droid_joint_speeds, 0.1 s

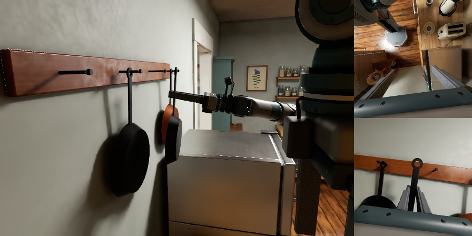R joints 129 45 -102 98 -154 45 84, 808 -243 1773, 98 12 18, 12 -99 0, 20. L joints 158 43 -123 82 -47 115 -146, 473 370 1652, 0 0 -100, 0 100 0, 128. Torso joints 932. Camera 564 617 1857, 25 -95 -19, -97 -25 -2

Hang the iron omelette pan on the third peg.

[0.00, 0.21, -0.07, -0.15, 0.08, -0.35, -0.18, 1.00, 0.00, 0.00, 0.00, 0.00, 0.00, 0.00, 0.00, 0.00, 0.002]
